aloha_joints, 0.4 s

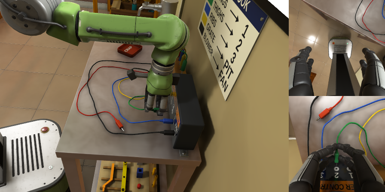R joints 24 16 19 56 143 113 50, 511 -393 54, -2 1 -100, 37 93 0, 0, tips 18 -4 146, 18 6 147, -18 9 146, -18 -12 146. L joints -29 -53 77 89 120 148 -121, 311 69 207, 0 0 -100, 0 -100 0, 126, tips 18 74 147, 18 -74 147, -18 -74 147, -18 74 147. Torso joints 809. Base. Camera 246 -793 539, 37 64 -68, 91 -41 11
[-0.507, -0.924, 1.342, 1.549, 2.091, 2.583, -2.114, 1.00, 0.018, 0.074, 0.147, 0.018, -0.074, 0.147, -0.018, -0.074, 0.147, -0.018, 0.074, 0.147, 0.426, 0.279, 0.335, 0.974, 2.496, 1.972, 0.881, 0.00, 0.018, -0.004, 0.146, 0.018, 0.006, 0.147, -0.018, 0.009, 0.146, -0.018, -0.012, 0.146, 0.809, 0.000, 0.000, 0.000]

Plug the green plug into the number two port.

[-0.507, -0.923, 1.342, 1.547, 2.091, 2.583, -2.115, 1.00, 0.018, 0.074, 0.147, 0.018, -0.074, 0.147, -0.018, -0.074, 0.147, -0.018, 0.074, 0.147, 0.426, 0.312, 0.319, 0.948, 2.503, 1.957, 0.889, 0.00, 0.018, 0.026, 0.126, 0.018, -0.035, 0.115, -0.018, -0.030, 0.118, -0.018, 0.028, 0.119, 0.809, 0.000, 0.000, 0.000]
